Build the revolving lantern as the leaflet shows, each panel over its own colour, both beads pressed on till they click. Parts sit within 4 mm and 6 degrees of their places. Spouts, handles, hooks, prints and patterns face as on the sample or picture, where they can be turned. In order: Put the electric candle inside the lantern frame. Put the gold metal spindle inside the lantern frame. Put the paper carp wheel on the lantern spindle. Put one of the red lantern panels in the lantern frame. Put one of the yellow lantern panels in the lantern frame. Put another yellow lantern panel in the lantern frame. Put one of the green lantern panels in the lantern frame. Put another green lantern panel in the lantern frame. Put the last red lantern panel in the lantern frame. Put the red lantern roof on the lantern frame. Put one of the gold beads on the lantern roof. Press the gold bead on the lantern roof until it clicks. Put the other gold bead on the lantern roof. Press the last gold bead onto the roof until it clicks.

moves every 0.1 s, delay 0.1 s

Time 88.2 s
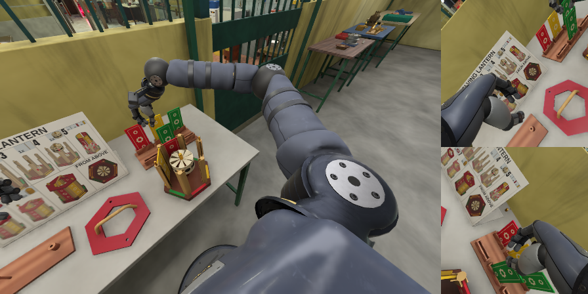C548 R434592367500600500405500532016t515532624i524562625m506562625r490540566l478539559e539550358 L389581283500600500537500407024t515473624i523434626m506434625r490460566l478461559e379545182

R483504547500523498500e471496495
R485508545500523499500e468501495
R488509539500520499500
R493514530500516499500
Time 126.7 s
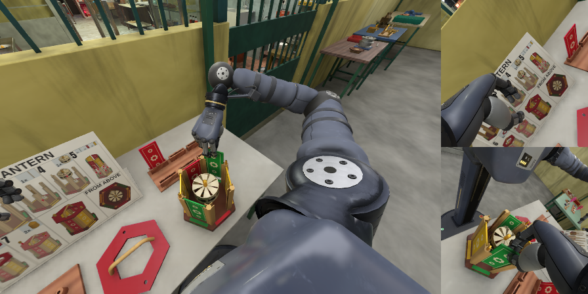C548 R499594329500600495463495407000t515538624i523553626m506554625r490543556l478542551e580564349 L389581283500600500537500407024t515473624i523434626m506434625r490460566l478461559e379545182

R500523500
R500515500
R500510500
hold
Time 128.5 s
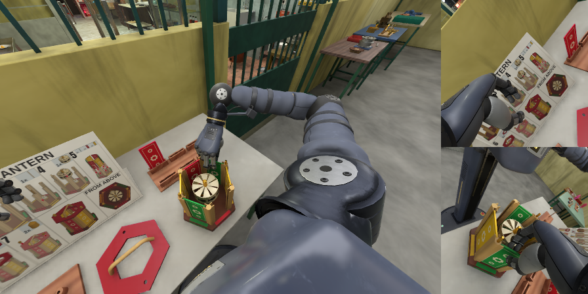C548 R499606329499600495463495407014t515532624i524561626m507561625r490541562l479539556e582566348 L389581283500600500537500407024t515473624i523434626m506434625r490460566l478461559e379545182

R500487500r500500502l500500502 L514500522500496500500t500499500i500501500m500501500r499500500l501500500
R500482501r500500502 L522500534499495500500t500495499i500503499m500502499r500500499
R500483501r500500502 L527500543499494500500t500499500i500501500m500502500r500500501l500500501
R501488501r500500502l501500501 L529500546500493500500t500498500m500501500r501500500e501489559
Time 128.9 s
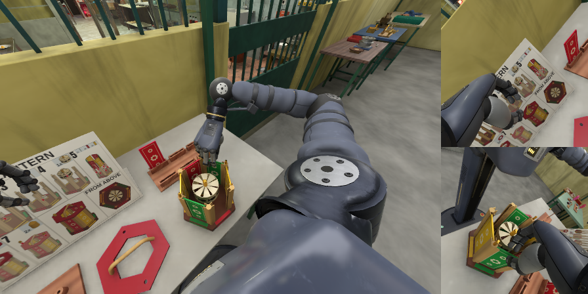C548 R499601329499600495463495407014t515532624i524561626m507561625r490540564l478540558e582565348 L394581292501600500541499409019t515470624i523436625m506435625r490460566l479461559e377543194

R500493500 L530501546500493500500t500495499i500503500m500502500r500500498l500500498e506487559
L530502545500493500500t500501500i500499500m500499500r499500500l501500500
L529505545500493500500t500497499i500502499m500502499r499500499l500500499
L528509545500493500500t499503501i500499500m500500501r500500501l500500501
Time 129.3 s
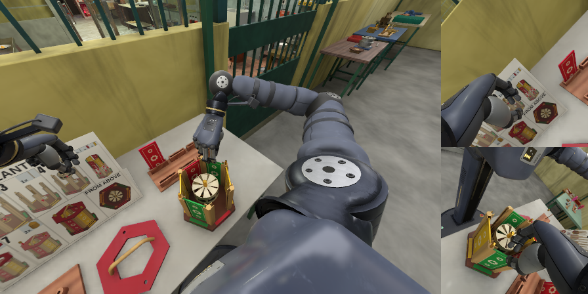C548 R499598329499600495463495407014t515532624i524561626m507561625r490540566l479539559e581564349 L407582311501600499550499414013t516466623i523439625m506437625r490460565l479461558e380539219

L528513544500493500500
L528517543500493500500e525502550
L527520542500493500500
L527522540500494500500
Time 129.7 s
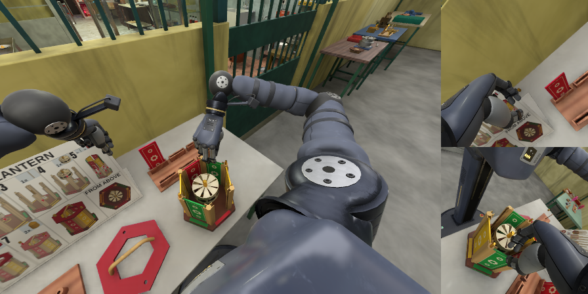C548 R499598329500600495463495407014t515532624i524561626m507561625r490540566l479539559e581564348 L419588331501600498559498420016t515468624i523438625m506437626r490460566l479461559e389539243

L524523536500494500500
R500500500 L520520531500495500500
L515515523500496500500
L509510514501497500500e514502513
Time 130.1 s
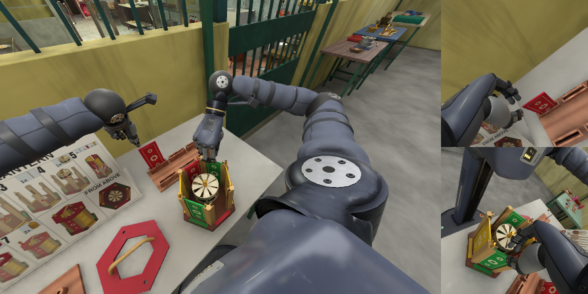C548 R499598329499600495463495407014t515532624i524561626m507561625r490540566l479539559e581564348 L430597346502600497566497425016t515469624i523438625m506437626r490460566l479461559e402544260

L505505507e507500506
L501501503
hold
hold
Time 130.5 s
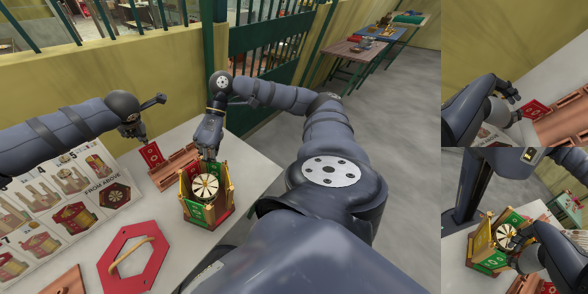C548 R499598329499600495463495407014t515532624i524561626m507561625r490540566l479539559e581564349 L432600351502600498568497427016t515469624i523438625m506437626r490460566l479461559e406546264

hold
L500506500
L499513500500500499500
L499519500
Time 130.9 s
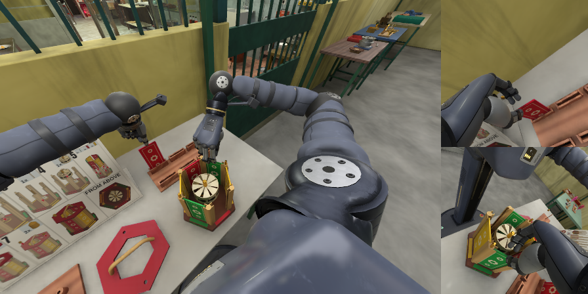C548 R499598329499600495463495407014t515532624i524561626m507561625r490540566l479539559e581564349 L432602351502600498568497427016t515469624i523438625m506437626r490460566l479461559e406546264

L499520500499500499500
L500517500
L500511500
L500505500
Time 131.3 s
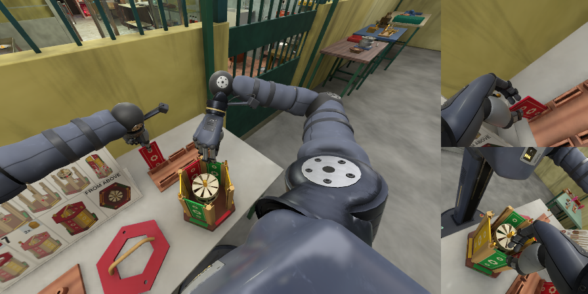C548 R499598329499600495463495407014t515532624i524561626m507561625r490540566l479539559e581564348 L432609351503600497568495427016t515469624i523438625m506437626r490460566l479461559e406551264

hold
hold
Lt500496500i500503500m500505500
Lt500495500i500504500
Lt500495500m500506499
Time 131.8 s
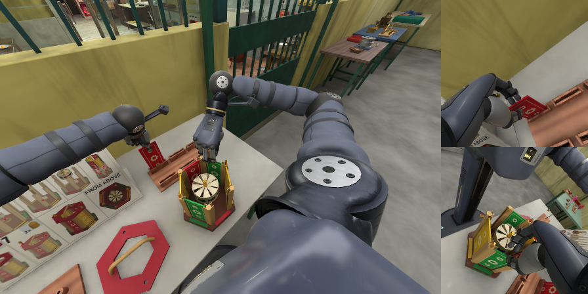C548 R499598329499600495463495407014t515532624i524561626m507561625r490540566l479539559e581564348 L432610351503600497568495427013t515467624i523439625m506439626r490460566l479461559e406552265

Lt500495500i500504500m500506499
Lt500496500i500504500m500505500
Lt500496500i500504500m500504500
Lt500501500i500504500m500499500
